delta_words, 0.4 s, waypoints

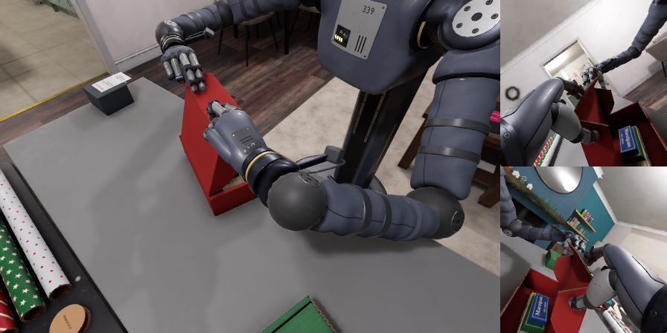R -139 323 516, 27 67 -69, 25 -74 -63, 75, tips 15 1 124, 24 92 125, 6 91 126, -10 40 66, -21 39 60. L -60 323 361, -41 67 62, 37 74 -56, 75, tips 15 -1 124, 24 -92 125, 6 -91 125, -10 -40 66, -21 -39 60. Base. Camera 526, -4 75 66, 100 5 0

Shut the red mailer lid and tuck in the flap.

R right 20 down 18 away 10 tipaway 2 ccw 12 tipleft 1 close 1t500501500i500499500m500500500r500500500l500500500 L right 20 down 18 away 12 tipnear 2 cw 12 tipright 1 close 2t500500500i500501500m500500500r500499500l500500500 B500500500
